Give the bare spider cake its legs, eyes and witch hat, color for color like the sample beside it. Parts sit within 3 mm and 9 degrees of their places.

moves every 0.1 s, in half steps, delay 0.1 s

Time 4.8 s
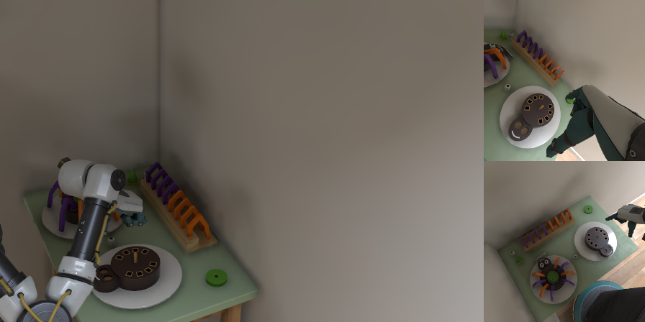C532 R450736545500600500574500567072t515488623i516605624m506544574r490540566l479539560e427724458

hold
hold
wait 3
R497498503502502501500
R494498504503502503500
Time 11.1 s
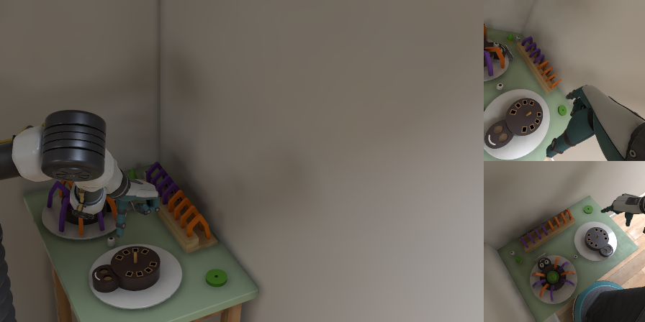C532 R459732548508600498564496577072t515488623i515605624m506544574r490540566l479539560e446631470

R503506492499518504500
R502504494499514504500
R499502496499510502500
hold
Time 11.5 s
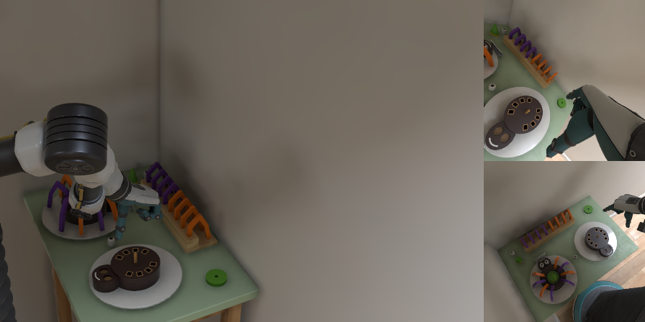C532 R460733547505600496572499569072t515488623i515605624m506544574r490540566l479539560e446631472

hold
hold
R499494502
R499484502e499490496
R497468501e498472495
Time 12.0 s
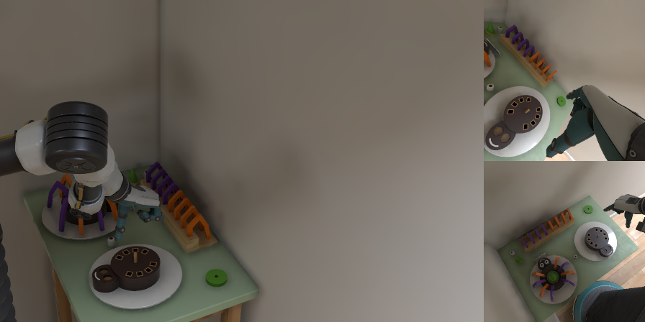C532 R460733546505600496574499567072t515488623i515605624m506544574r490540566l479539560e446630472

R497450501e498456495
R496442501e496450492
R497440501e495448492
R497448501e498454495
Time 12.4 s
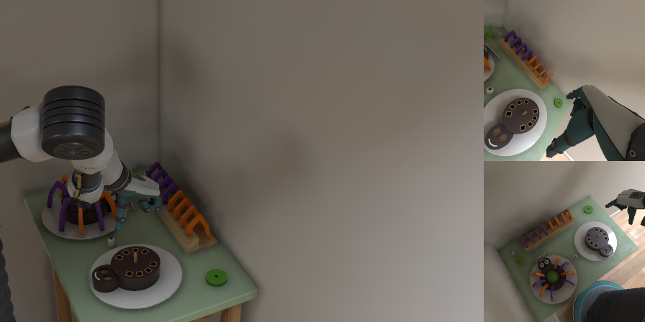C532 R460723546505600496574499567072t515488623i515605624m506544574r490540566l479539560e445619472

R497454501e499458497
R497458501e503460499
R497468501e505466504
R497484501
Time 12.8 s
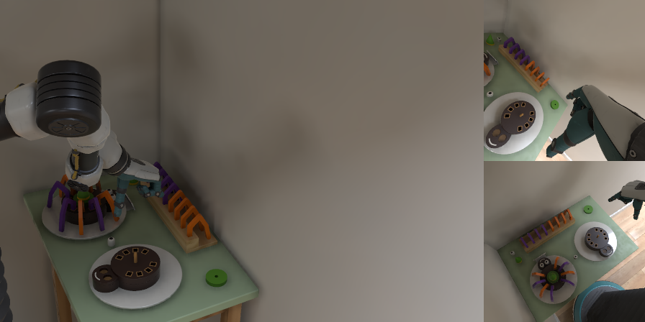C532 R460715546505600496574499567072t515488623i515605624m506544574r490540566l479539560e445612472

hold
hold
R499496502
hold
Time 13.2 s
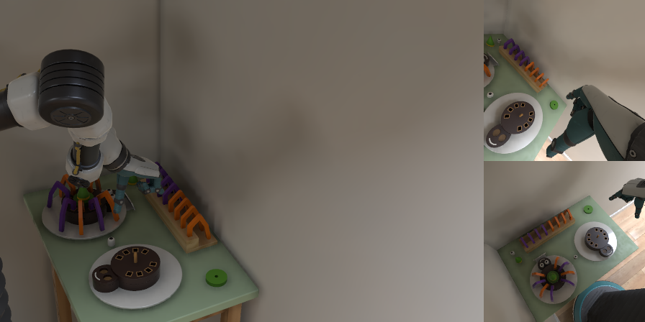C532 R460714546505600496574499567072t515488623i515605624m506544574r490540566l479539560e446610473

hold
B500500504
B500500516
B500500533
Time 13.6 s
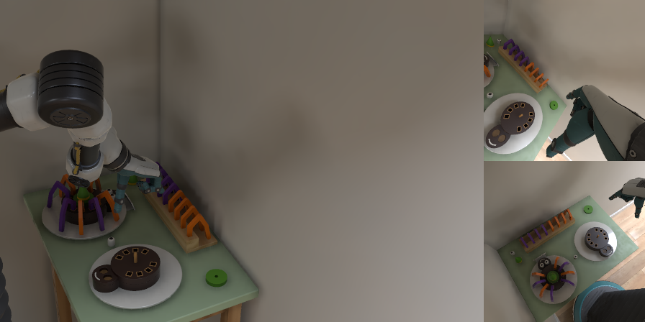C532 R460714547505600496574499568072t515488623i515605624m506544574r490540566l479539560e446609474

B500500548
B500500559
B500500566
B500500567
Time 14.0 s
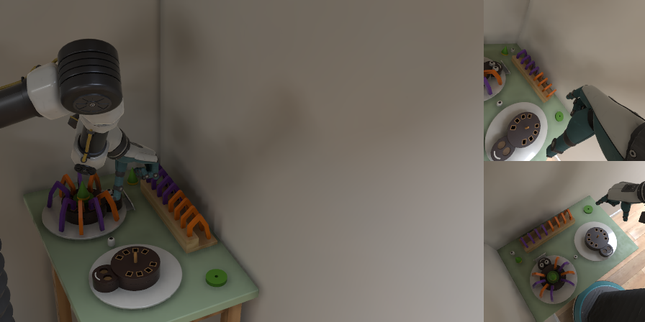C532 R456714562505600497564499577072t515488623i515605624m506544574r490540566l479539560e451609488

B500500564
B500500555
B500500541
B500500525
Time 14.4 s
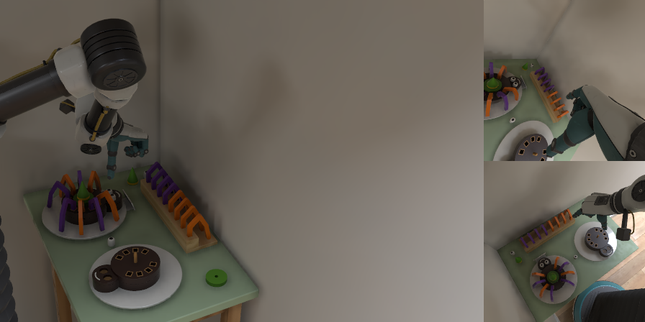C532 R445714585506600497547499588072t515488623i515605624m506544574r490540566l479539560e456609512

B500500510
hold
hold
hold
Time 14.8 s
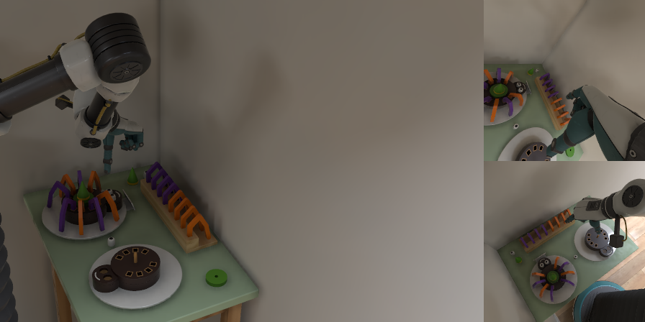C532 R444714588506600498544499590072t515488623i515605624m506544574r490540566l479539560e456609514

hold
R502488501500498506500t500502501i500498501
R507482498502498513500t500512501i500489501
R513486492508496531500i500488501
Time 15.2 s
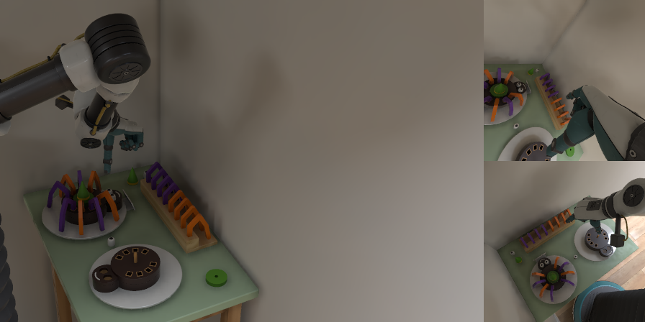C532 R444713587505600498544500590071t515488623i516605624m506544574r490540566l479539560e456610513

R517498489515494546500t500513501i500487500
R520504490526494552500i499488500
R521506495535500549500t500506498i500486500
R518506498541502547500t500509499i500487500
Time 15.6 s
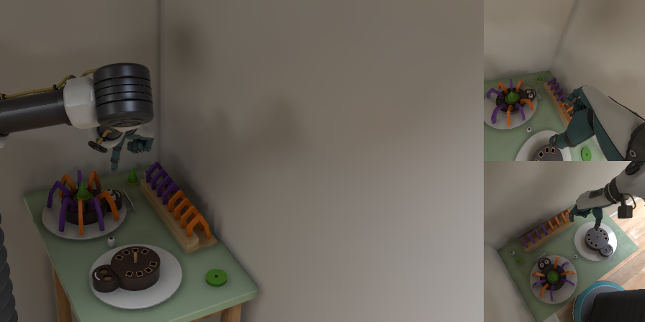C532 R447712586474596510540502591047t515503625i515586625m506544574r490540566l479539560e463632485

R512504502533504533500t500511500i500488500
R509502505521504518500t500512500i500489500
R506504506512504507500t500511500i500495500
R506504506511504506500t500509500i500495500
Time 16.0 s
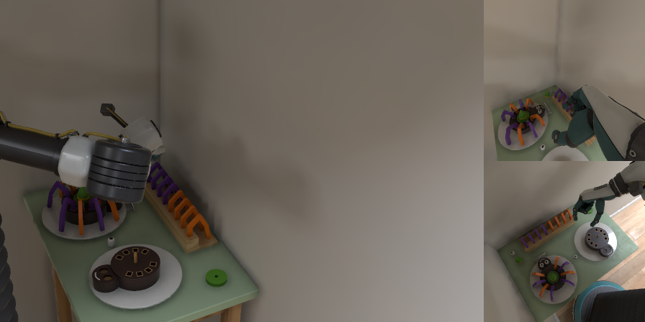C532 R449713586456585528543493590029t515514624i515573625m506544574r490540566l479539560e461647475

R506504506512504507500t500498500i500498500
R509502505512504507500t500497500i500497500m500500499r500500499l500500499
R508502503512504507500t500504500i500499500m500500501e496514492
R510502502511506506500t500505500m500500501
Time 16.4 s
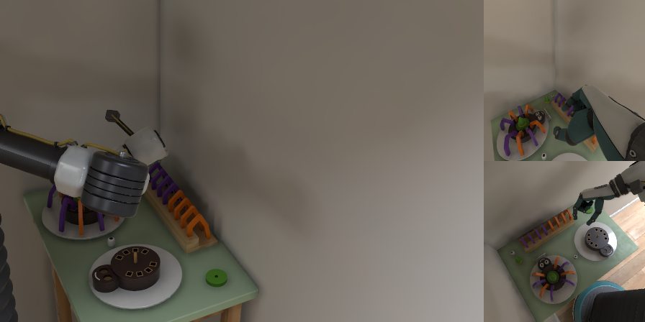C532 R451714588453580537546487588023t515518624i516568625m506543574r490540566l479539560e460653472

R521502501511510504500t500506500m500500501e484552475
R513504505511506506500t500501500i500498500e473588469
R502510511514502507500m500500499
R499520521521500506500t500501500
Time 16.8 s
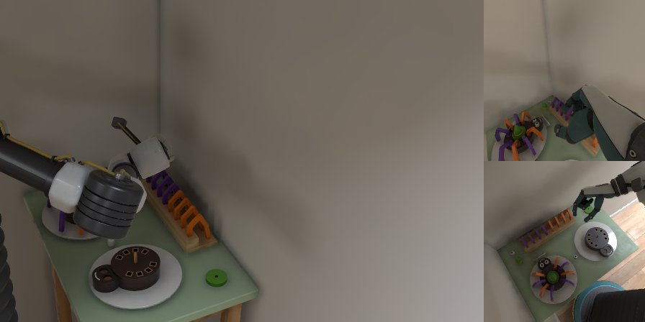C532 R454714588451575545551482584017t515524624i516568625m506543574r490540565l479539559e455669467

R513526528527504501500t500502500i499501500m500501500r500500501l500500501
R522534538525504494500m500500501
R524542551519500482500
R524550570513494469500
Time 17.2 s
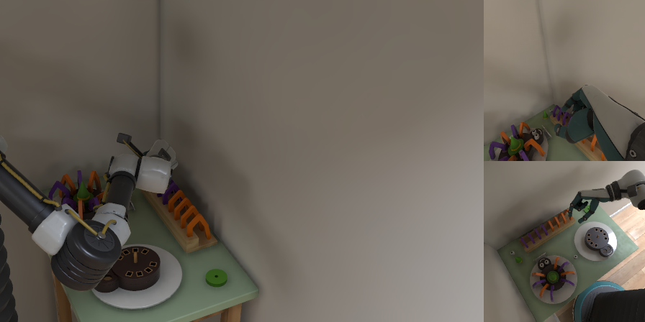C532 R458720594452566558552468579016t515525624i515568626m506544574r490540566l478539560e442697472

R526556588506486455500
R526564603498478442500
R526570611487472431500
R519574611478464426500
